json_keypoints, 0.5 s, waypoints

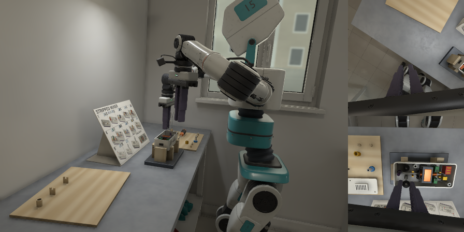R 466 -106 162, 0 0 -100, 16 99 0, 21. L 318 320 308, 1 0 -100, 65 -76 0, 15. Base. Camera 167 1175 486, 19 -96 -20, -98 -21 6
{"right": {"points": [466.1, -105.2, 281.9, 462.7, -125.7, 162.0, 469.3, -85.4, 161.8]}, "left": {"points": [316.8, 319.5, 427.7, 329.0, 306.5, 307.7, 306.3, 333.0, 307.6]}, "base": [0.0, 0.0, 0.000]}

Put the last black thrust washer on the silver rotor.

{"right": {"points": [463.8, -106.5, 249.6, 462.3, -117.2, 129.6, 465.6, -96.2, 129.6]}, "left": {"points": [317.5, 320.0, 427.7, 328.1, 307.1, 307.6, 305.5, 333.8, 307.8]}, "base": [0.0, 0.0, -0.001]}
